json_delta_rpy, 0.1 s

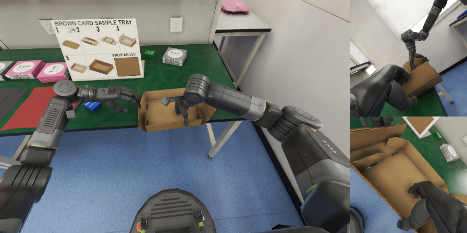R 486 -83 30, -27 -7 -96, 93 25 -28, 81, tips 15 0 124, 21 93 125, 4 99 124, -12 91 121, -27 92 108. L 531 146 82, 3 -57 -82, -4 82 -57, 48, tips 15 -16 124, 21 -79 125, 4 -78 125, -12 -79 122, -28 -81 109. Base. Head -6 46. Camera 148 -7 530, 57 -7 -82, -10 -99 2

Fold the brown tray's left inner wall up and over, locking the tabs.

{"right": {"grip": 0.83}, "left": {"position": {"x": -0.4, "y": -2.7, "z": 1.1}}}
